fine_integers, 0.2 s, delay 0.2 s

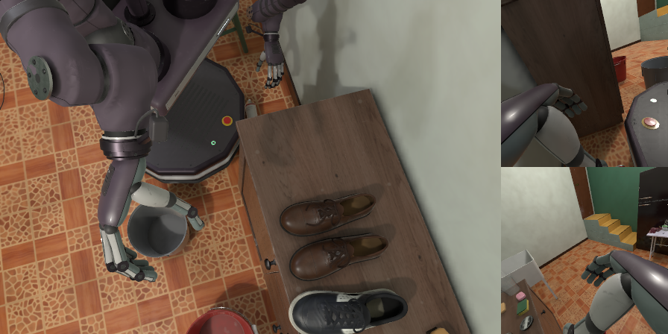R 478 -515 1236, 74 -18 -65, -24 -97 0, 80, tips 15 -5 140, 21 90 141, 4 89 141, -12 90 136, -27 93 120. L 284 246 416, 0 -43 -90, -74 61 -29, 90, tips 15 11 140, 21 -94 141, 4 -95 141, -12 -96 136, -27 -97 120. Camera 578 -509 1793, -10 27 -96, 87 48 4
47772,-51460,123614,27439,-3393,12726,7985,1458,-546,13957,2092,8951,14066,393,8926,14088,-1241,8982,13620,-2741,9260,12021,28400,24590,41557,11754,-26521,5979,9039,1507,1071,13966,2097,-9434,14063,407,-9502,14051,-1245,-9558,13592,-2723,-9748,12033

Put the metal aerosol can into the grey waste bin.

44745,-54844,125148,26849,-4789,12574,8017,1462,-557,13955,2162,8884,14065,394,8877,14013,-1239,8999,13622,-2738,9263,12018,25590,27246,40705,11330,-26175,8190,9065,1517,1101,13931,2144,-9423,14062,404,-9490,14049,-1249,-9557,13591,-2719,-9750,12030
